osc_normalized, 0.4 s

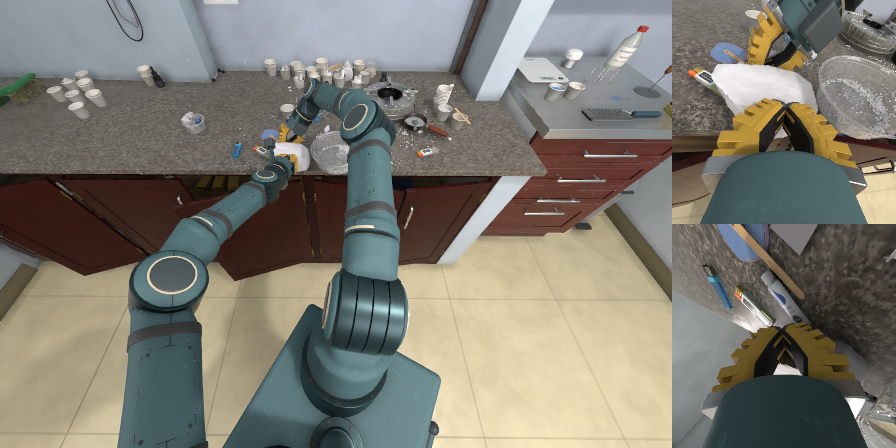R 553 -626 44, 44 44 -78, -67 -42 -61, 0. L 482 -542 59, 31 -88 -35, -94 -34 3, 0. Camera 45 -63 611, 27 -50 -82, -88 -48 0

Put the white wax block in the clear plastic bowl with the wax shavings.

[-0.024, 0.062, 0.010, 0.000, 0.000, 0.000, 1.00, 0.012, -0.035, -0.008, 0.000, 0.000, 0.000, 0.99]
